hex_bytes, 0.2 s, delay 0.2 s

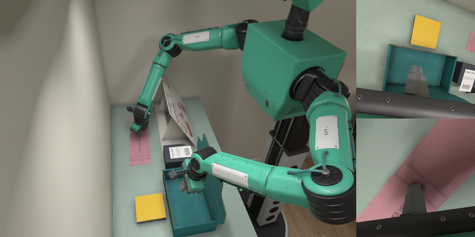R -206 1099 1145, -16 97 16, 53 -6 85, 0. L 35 849 603, -30 94 16, -20 -23 95, 0. Base. Camera 1114, 1 65 76, 100 -2 0

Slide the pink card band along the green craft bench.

7957417DE800800800FFF800800800800800800FFF800800800
